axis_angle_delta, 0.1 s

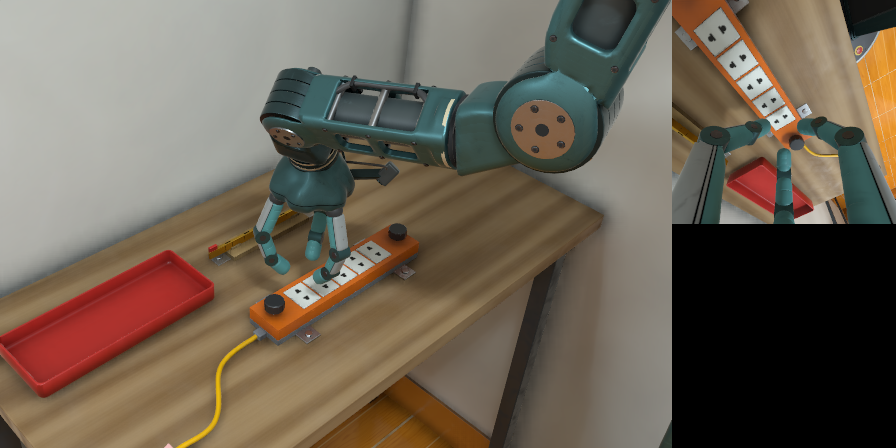R 398 63 82, -6 10 -99, -50 86 11, 37, tips 0 -27 152, 23 13 152, -23 14 152. Base. Camera -174 577 733, 57 -56 -61, -67 -74 5

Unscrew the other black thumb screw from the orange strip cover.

position: 0.2 -1.7 0.2; rotation: -0.01 0.01 -1.00 28.0; gripper: 3.7; thumb: 0.0 0.0 0.0; index: 0.0 0.0 0.0; middle: 0.0 0.0 0.0
base: 0.0 0.0 0.0
